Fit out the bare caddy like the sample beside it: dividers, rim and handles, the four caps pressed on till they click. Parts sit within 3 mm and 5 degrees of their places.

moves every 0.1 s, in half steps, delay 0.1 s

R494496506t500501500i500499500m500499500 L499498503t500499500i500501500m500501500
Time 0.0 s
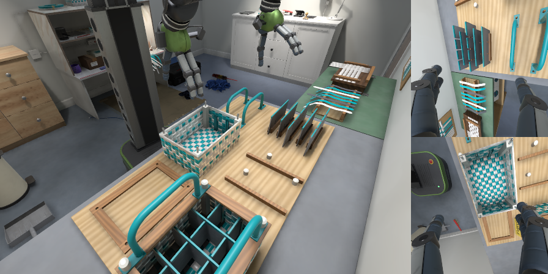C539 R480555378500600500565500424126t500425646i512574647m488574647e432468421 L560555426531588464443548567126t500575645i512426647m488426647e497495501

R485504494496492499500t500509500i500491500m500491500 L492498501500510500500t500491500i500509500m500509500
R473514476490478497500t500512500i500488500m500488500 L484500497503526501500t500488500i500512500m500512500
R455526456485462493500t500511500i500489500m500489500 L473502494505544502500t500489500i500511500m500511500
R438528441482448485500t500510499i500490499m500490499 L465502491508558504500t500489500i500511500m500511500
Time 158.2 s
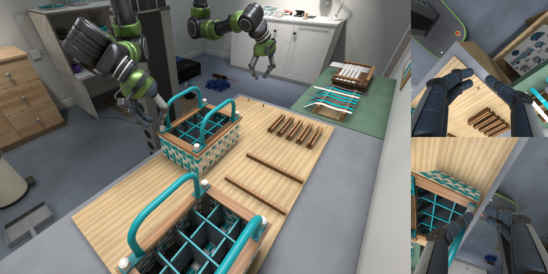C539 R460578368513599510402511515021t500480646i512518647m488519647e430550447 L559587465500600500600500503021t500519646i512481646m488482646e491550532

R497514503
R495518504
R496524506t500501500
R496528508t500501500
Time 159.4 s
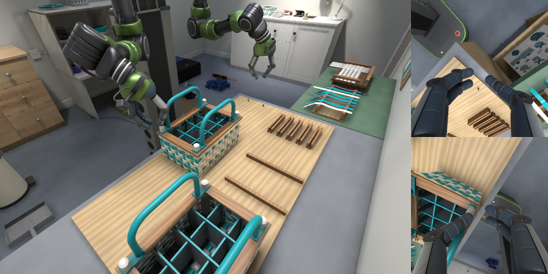C539 R460579368517598507402516515022t500480644i512518647m488519647e430550449 L559587466500600500600500503021t500519646i512481646m488482646e491550532

hold
Rt500502504
hold
hold
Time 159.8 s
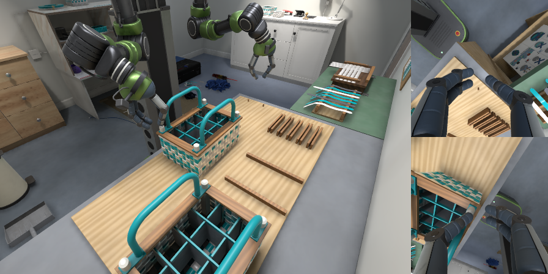C539 R460579368517598506402516515022t500480645i512518647m488519647e430550449 L559587466500600500600500503021t500519646i512481646m488482646e491550532

R496534508t500502503
R498524505
R499514504
R501506502
R501498502
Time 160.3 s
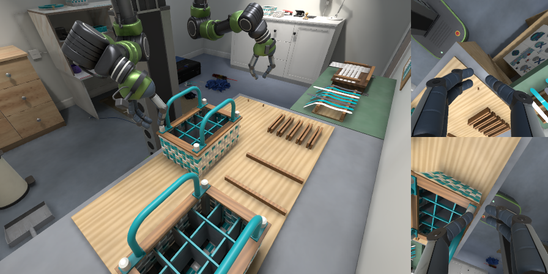C539 R459579368516598508402515515021t500480647i512518647m488519647e430550448 L559587465500600500600500503021t500519646i512481646m488482646e491550532

R501488502
R499472503t500501500
R497454499t500500498
R483448481497500503500t500499498
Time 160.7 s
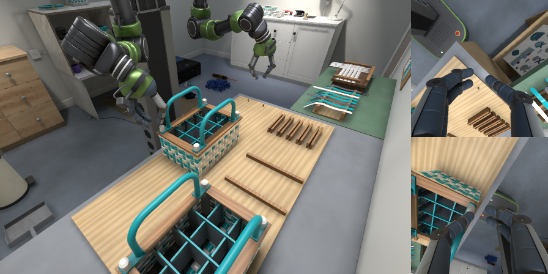C539 R460576368513599510402511515020t500482648i512518647m488519647e430550446 L559586465500600500600500503021t500519646i512481646m488482646e491550532

R467454465494500502500
R456468452492500501500t500499499
R456480452492500501500
R470490468
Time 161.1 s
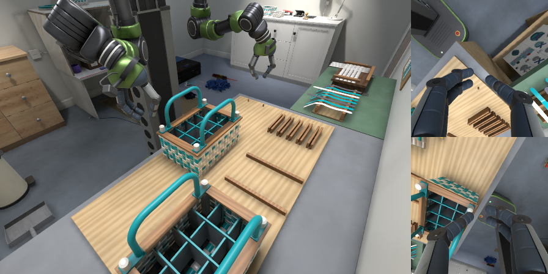C539 R455568363512599507402511515021t500481646i512518647m488519647e431551440 L559586465500600500600500503021t500519646i512481646m488482646e491550532

R485494486496500501500
hold
hold
hold
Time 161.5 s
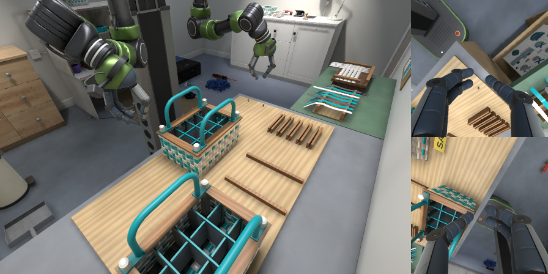C539 R452567358512599504402511514021t500481646i512518647m488519647e431551436 L559587465500600500600500503021t500519646i512481646m488482646e491550532

hold
hold
R501502502
hold
hold
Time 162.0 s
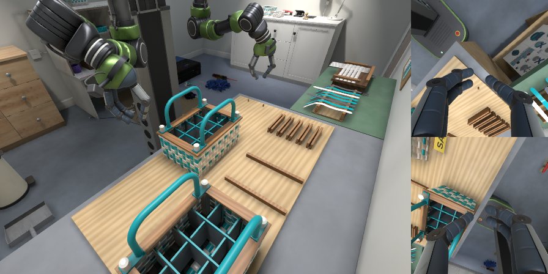C539 R452567358512599504402511514021t500481646i512518647m488519647e431551436 L559587465500600500600500503021t500519646i512481646m488482646e491550532

hold
hold
hold
hold
